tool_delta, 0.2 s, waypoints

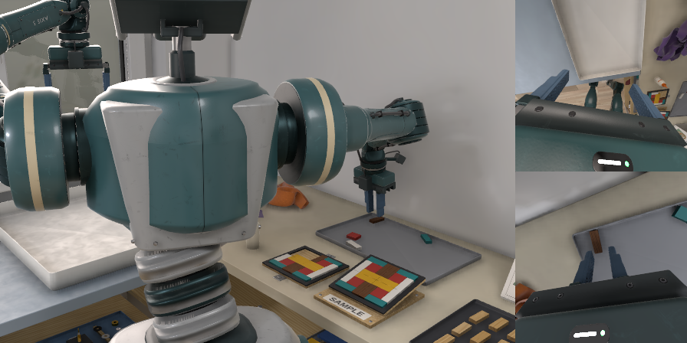R 334 566 1456, 13 99 9, 58 0 -81, 28. L -403 236 1269, 0 100 0, 95 0 31, 110. Base. Camera 611, 0 30 95, 100 -1 0

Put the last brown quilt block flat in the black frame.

R517494509500501501500 L500500500 B500500500
